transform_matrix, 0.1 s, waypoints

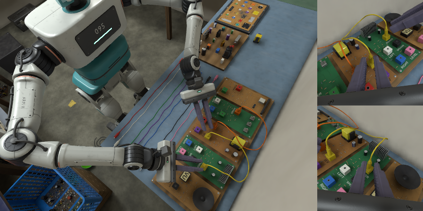R 699 -169 78, 68 45 -58, 56 -83 1, 18. L 652 -18 79, 65 -48 -58, -60 -80 -1, 18. Base. Camera 681 -287 745, -34 32 -89, 81 58 -10
right matrix: 0.476 0.563 0.676 0.699 0.333 -0.826 0.454 -0.169 0.814 0.009 -0.581 0.078; gripper: 0.018
left matrix: 0.466 -0.596 0.654 0.652 -0.351 -0.803 -0.482 -0.018 0.812 -0.005 -0.583 0.079; gripper: 0.018
base: 0.000 0.000 0.000

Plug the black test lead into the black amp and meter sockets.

right matrix: 0.493 0.589 0.641 0.687 0.394 -0.808 0.439 -0.177 0.776 0.036 -0.629 0.091
left matrix: 0.461 -0.592 0.661 0.642 -0.339 -0.806 -0.485 -0.009 0.821 0.000 -0.572 0.093
